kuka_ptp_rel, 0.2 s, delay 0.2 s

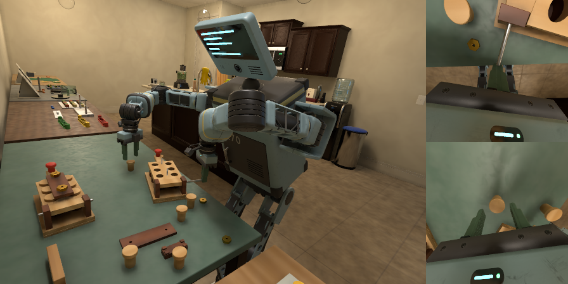R joints 117 68 -101 111 -92 82 -69, 450 -367 79, 0 0 -100, -93 -37 0, 55. L joints 130 2 -111 123 -87 64 101, 278 -24 69, 0 0 -100, -29 -96 0, 0. Torso joints 433. Base. Camera 831 620 512, -64 -71 -31, -76 64 10

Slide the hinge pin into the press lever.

L: PTP_REL {A1 -0.24, A2 0.07, A3 0.01, A4 -1.38, A5 0.41, A6 0.22, A7 -1.49}
